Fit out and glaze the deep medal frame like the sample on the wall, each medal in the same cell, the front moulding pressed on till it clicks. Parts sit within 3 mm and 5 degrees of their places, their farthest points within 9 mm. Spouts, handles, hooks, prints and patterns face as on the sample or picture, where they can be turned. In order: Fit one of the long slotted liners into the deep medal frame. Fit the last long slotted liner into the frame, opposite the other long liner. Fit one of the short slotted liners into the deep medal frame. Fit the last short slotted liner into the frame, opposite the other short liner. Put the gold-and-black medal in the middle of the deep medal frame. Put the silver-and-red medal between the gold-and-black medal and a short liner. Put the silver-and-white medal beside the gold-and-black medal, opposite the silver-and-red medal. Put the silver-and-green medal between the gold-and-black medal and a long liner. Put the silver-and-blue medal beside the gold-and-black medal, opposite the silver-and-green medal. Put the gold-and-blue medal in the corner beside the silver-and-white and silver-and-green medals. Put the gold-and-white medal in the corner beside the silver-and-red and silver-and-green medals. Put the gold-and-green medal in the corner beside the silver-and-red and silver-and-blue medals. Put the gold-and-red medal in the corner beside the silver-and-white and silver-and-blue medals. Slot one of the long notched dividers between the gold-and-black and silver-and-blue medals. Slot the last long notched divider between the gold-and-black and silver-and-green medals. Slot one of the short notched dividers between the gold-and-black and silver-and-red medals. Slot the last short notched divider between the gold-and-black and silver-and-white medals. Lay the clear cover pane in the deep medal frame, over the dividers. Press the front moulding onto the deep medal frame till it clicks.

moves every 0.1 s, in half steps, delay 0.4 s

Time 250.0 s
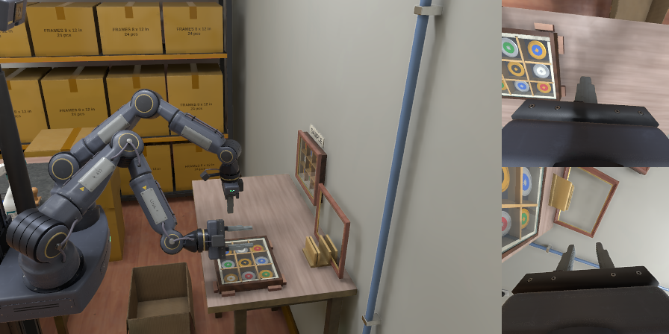C526 R506682509598502517493414550040e407625538 L484699571500600500482500598000e416604586

R625518496431500486500e561600463
R616520496435500488500e560592453 Le503502497
R602518499444498491500e556580446
R569514500460498494500e542554454
R545512501473500495500
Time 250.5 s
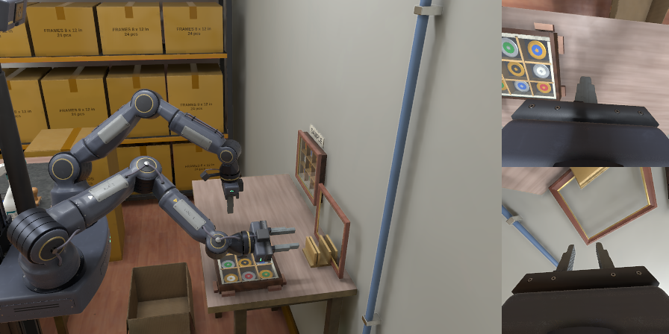C526 R536681507598501518485455588040e420644536 L484699571500600500482500598000e416604586

R520506500489500497500
R506502500496500499500
hold
hold
hold
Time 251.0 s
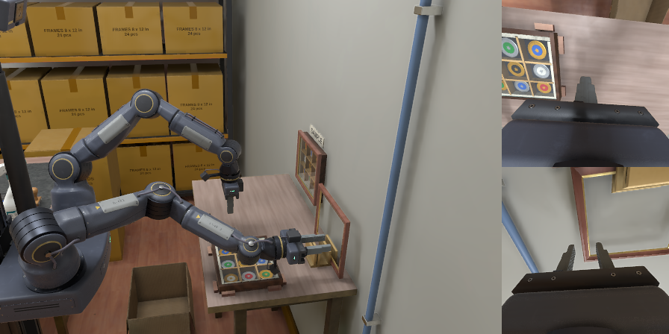C526 R560685507598500518482499598040e432661525 L484699570500600500482500598000e416604585

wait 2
R510498502
R523498503
R533498502
R537498503
R535498505
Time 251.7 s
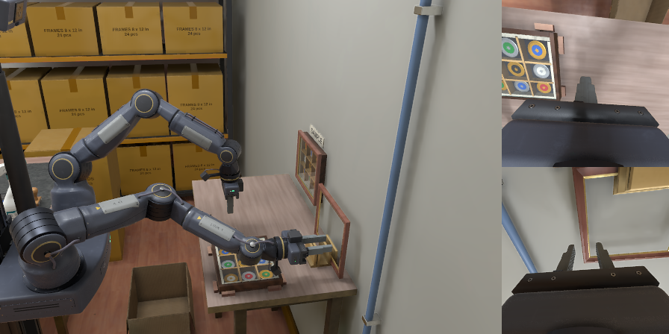C526 R560686507598500518482500598040e433662524 L484699570500600500482500598000e416604585

R527498505
R520498503
R516498502
hold
hold
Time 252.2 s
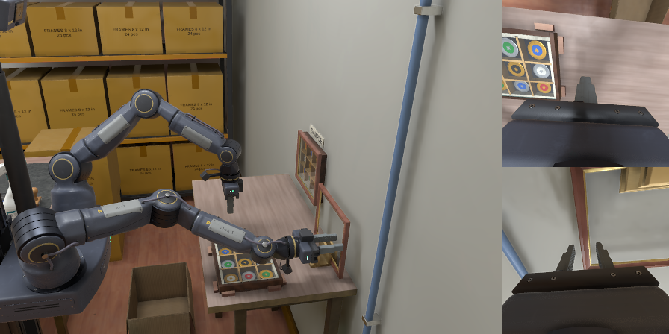C526 R569686508598500518482500598040e438663517 L484699570500600500482500598000e416604585

R497496500
R499496501500500500460
hold
hold
hold
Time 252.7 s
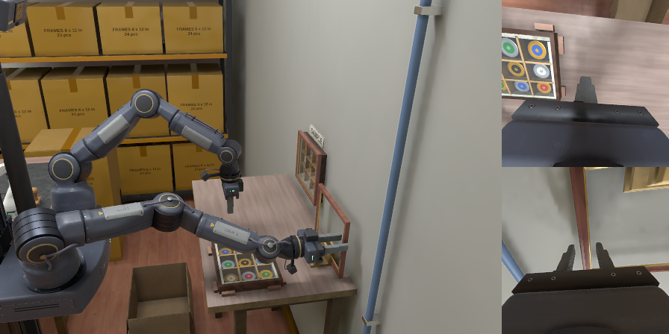C526 R572686509598500518482500598040e440664513 L484699570500600500482500598000e416604585

hold
hold
hold
hold
hold
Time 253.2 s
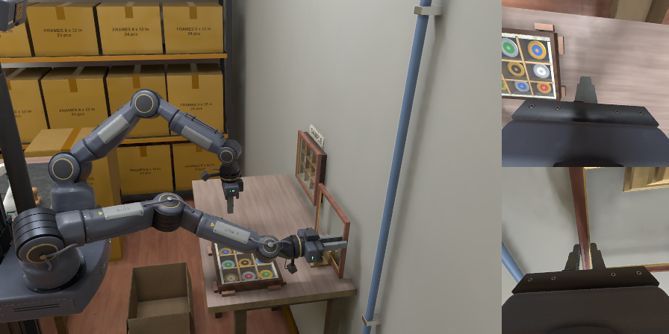C526 R572686509598500518482500598020e440664513 L484699570500600500482500598000e416604585

hold
R497482500
R497466500
R497448500e501472504
R497442497e497468506
R497436497503500503500e501460504
R496440499503500506500e499448501 Le506504497
R490448498500500517500
R485462496497500528500
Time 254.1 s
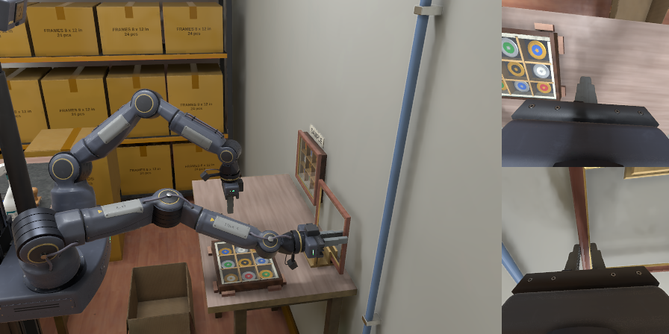C526 R572680509598500518482501598020e440660514 L484699570500600500482500598000e416604585

R468482492497500534500
R446502491495500538500
R432520491494500540500
R429522490495500538500
R431526492495498538500e477414459
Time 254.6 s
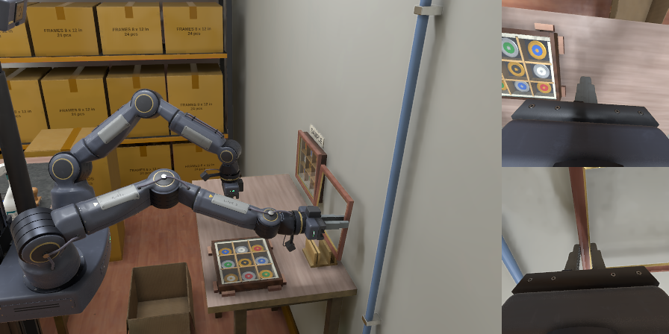C526 R571667508598511518482500598020e439642515 L484699570500600500482500598000e416604585

R434526492494498537500e478444477
R435530491494500537500e480472503
R435534488495500538500
R435538485494500540500
R437544484492502541500e492524538
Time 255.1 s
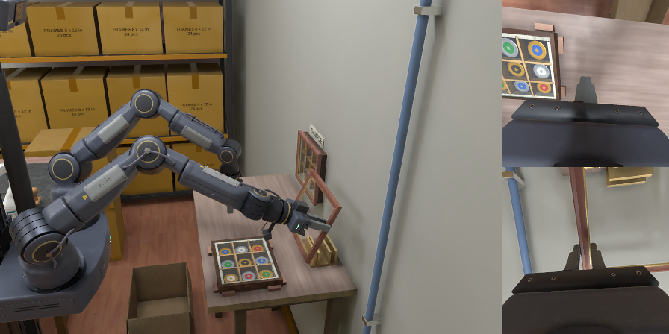C526 R557670506590540516483499598020e432614508 L484699570500600500482500598000e416604585

R437548486492502541500e498530535
R439548486494500540500
R439548486494500540500
R439548486494500540500
R439548489494500540500
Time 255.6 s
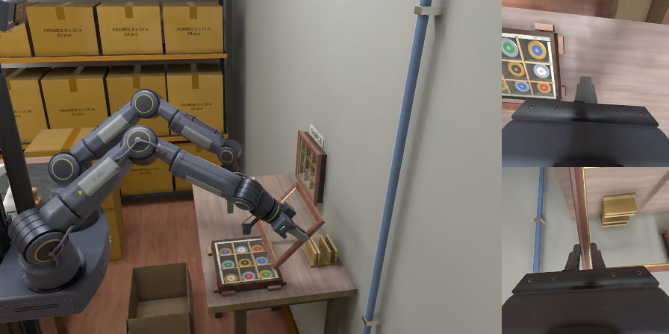C526 R540680504569571513482499598020e427611512 L484699570500600500482500598000e416604585

R441546488495500538500
R444548491495500538500
R448548492495500538500
R456546492495500535500
R466542494495500530500
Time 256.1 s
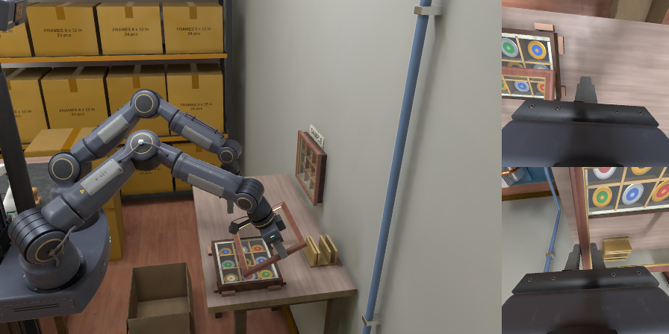C526 R526691501544590508482500598020e428617516 L484699570500600500482500598000e416604585

R473538495497500525500
R479534498498500521500
R486522497498500516500
hold
R497498500501500501500
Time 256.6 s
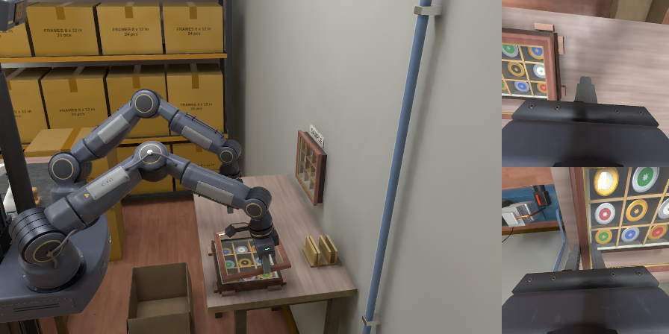C526 R514704498513599503482500598020e433625515 L484699570500600500482500598000e416604585

hold
hold
hold
hold
hold
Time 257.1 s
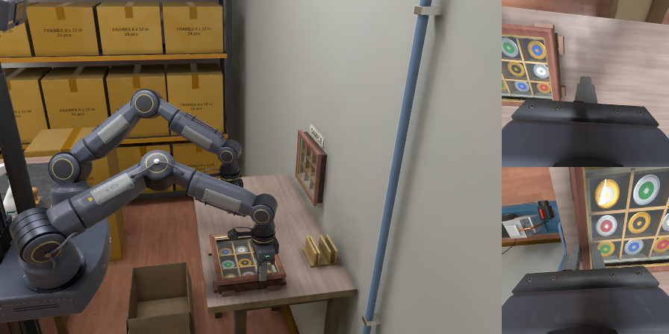C526 R510710498500600500482500598020e436630513 L484699570500600500482500598000e416604585

hold
R497502500
R497506500
R497510500
R499510499501502501500
R499510499
R497510500
R497508500
R497506500
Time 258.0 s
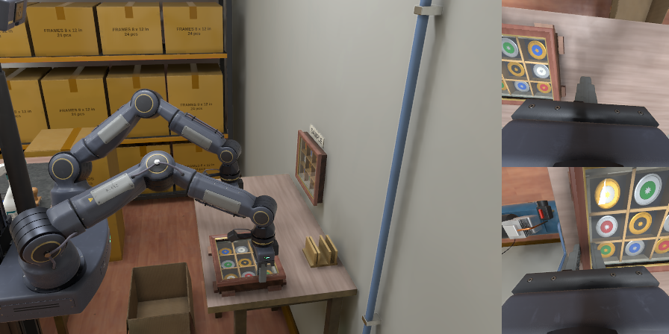C526 R510712498500600500482500598020e436630513 L484699570500600500482500598000e416604585

R499504499
hold
hold
R499498499500500500500
hold
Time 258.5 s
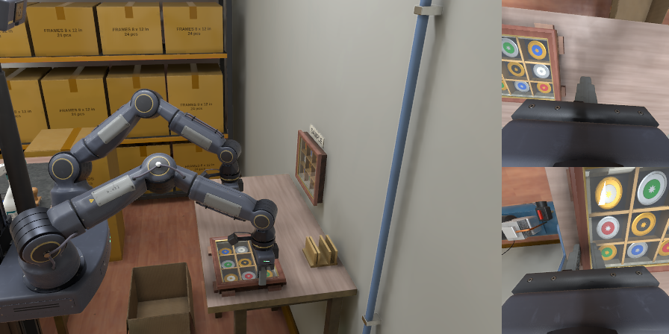C526 R510714498499600501483499599020e437632513 L484699570500600500482500598000e416604585

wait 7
R499498499500500500510
R499498499500500500505
hold
hold
hold
hold
hold
R496496501
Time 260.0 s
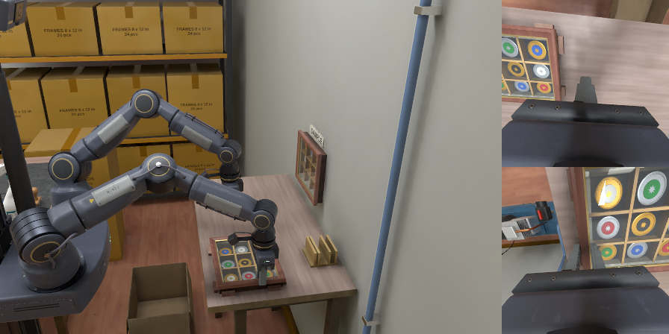C526 R510714498499600501483499598020e437632513 L484699570500600500482500598000e416604585

R496496501500500500476
R497496500
hold
hold
hold
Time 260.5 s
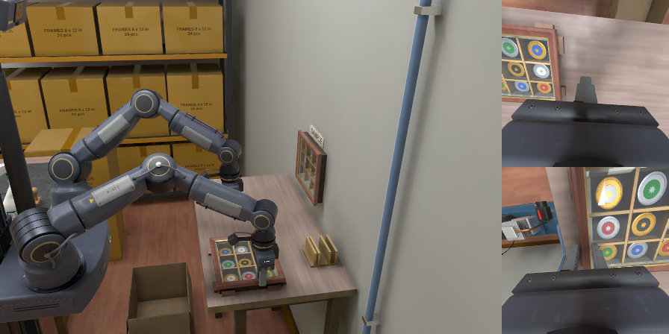C526 R510714498499600501483499598020e437632513 L484699570500600500482500598000e416604585

hold
L499502487
L499508470
L499516448
L500522434
L501526432
L502530442
L501530460
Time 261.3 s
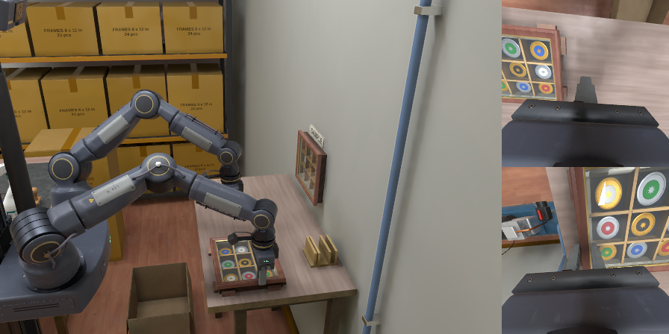C526 R510714498499600501483499598020e437632513 L484699569500600500482500598000e417604584

L497530480
L497528491
L499524499
R499500499 L499516501
R499502499 L499508501
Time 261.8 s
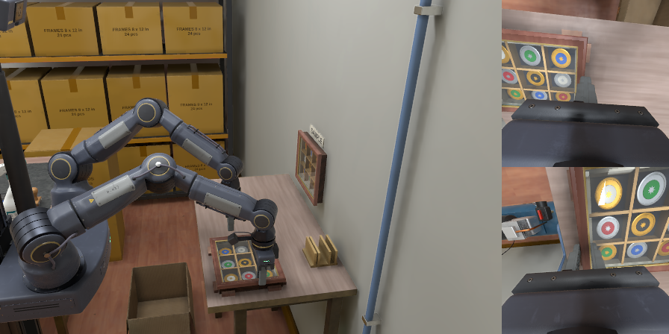C526 R510714498499600501483499598020e437632513 L485706554500600500482500598000e421609575

R497504500 L497504500
L497506500
R497504500 L497506500
hold
hold
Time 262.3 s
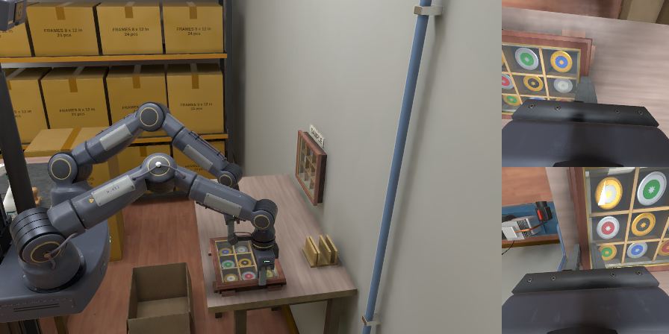C526 R510714498499600501483499598020e437632513 L485712552500600500482500598000e423611574

R499500499 L497492500
R499498499 L497478500
L499462499
R499496499 L499454504
L497456523
L497464545
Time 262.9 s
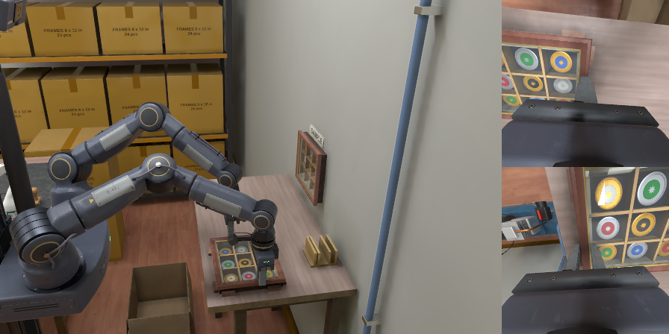C526 R510714498499600501483499599020e437632513 L485712552500600500482500598000e423612574

L495472566
L495476578
L495482564
L497490542
L497494520
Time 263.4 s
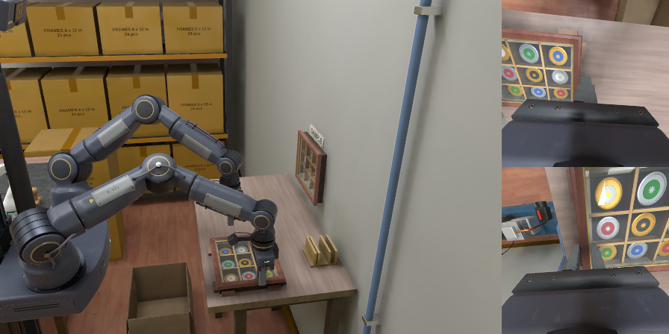C526 R510714498499600501483499599020e437632513 L485702558500600500482500598000e419606577

hold
hold
hold
hold
hold
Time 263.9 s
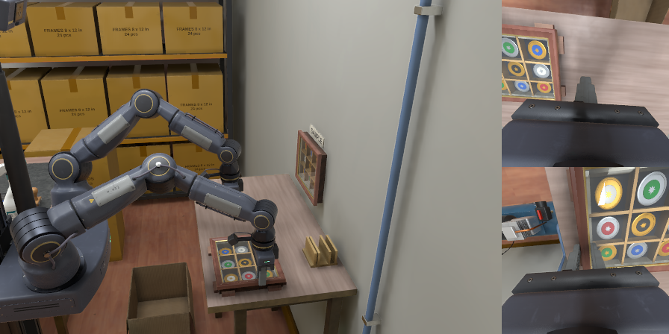C526 R510714498499600501483499599020e437632513 L484699570500600500482500598000e416604585

R499494499
hold
hold
hold
R499492499
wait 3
R499490499500500500515
hold
hold
R499492499
hold
hold
R497494500 L494496503500500500540
R497478500 L487490507500500500540
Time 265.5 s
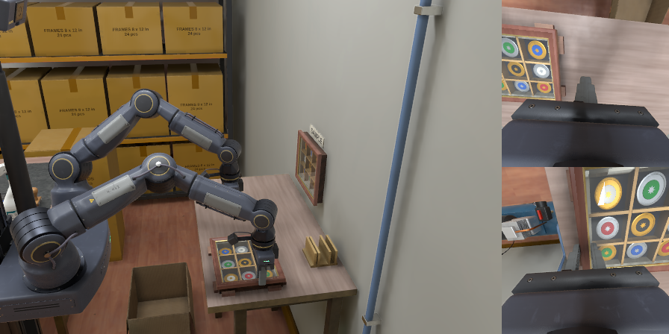C526 R510714498499600501483499598021e437632513 L484699570500600500482500598000e416604585

R496462496 L483484511500500500540
R489450489 L479480512500500500540
R475444466500500500516 L477480514500500500540
R457446439 L477482514500500500530
R447454423 L484488510
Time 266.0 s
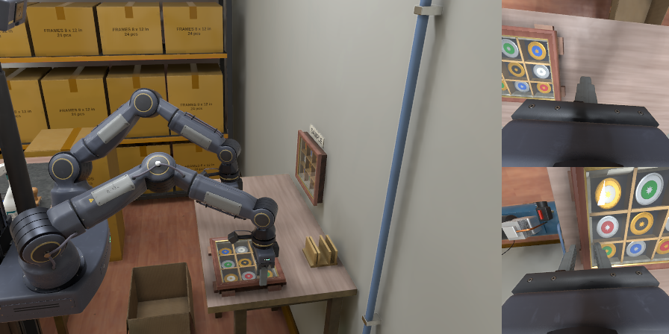C526 R510712497499600501483499599035e437631513 L483698571500600500482500598000e415603585

R445460423 L493494504
R453466434
R467476454 L497498500
R481486474
hold
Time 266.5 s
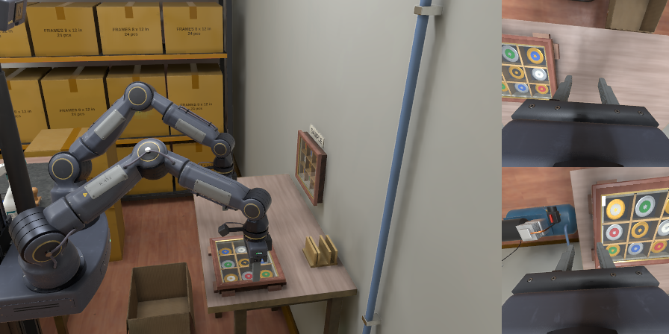C526 R503699487499600501483499599050e432619512 L479694574500600500482500598050e410598588

R497498497
hold
hold
hold
hold
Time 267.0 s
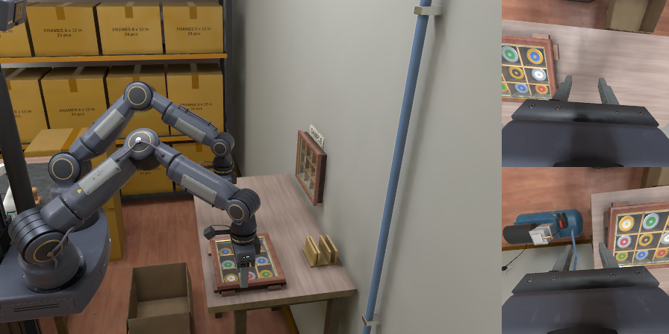C526 R496694476499600501483499598051e429613510 L478694574500600500482500598050e410598588

hold
hold
hold
hold
hold
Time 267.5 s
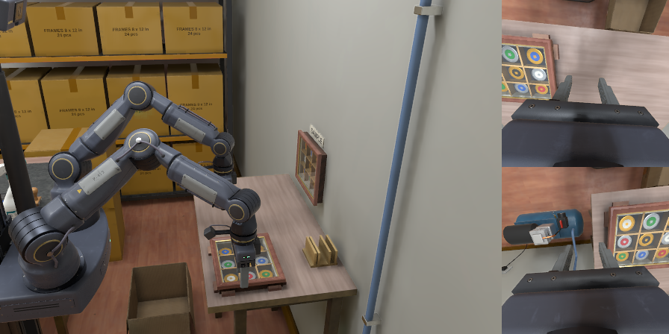C526 R496694476499600501483499598051e430613510 L478694574500600500482500598050e410598588

hold
hold
hold
hold
hold
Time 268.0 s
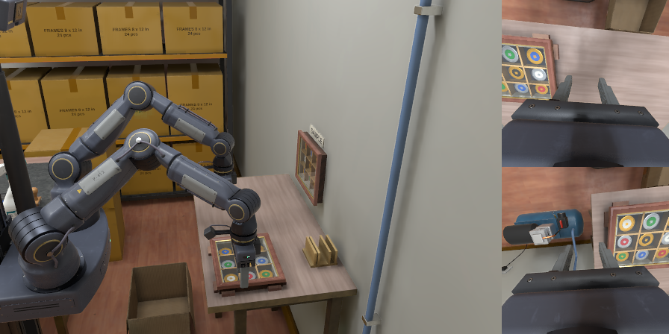C526 R496694476499600501483499598051e430613510 L478694574500600500482500598050e410598588

done
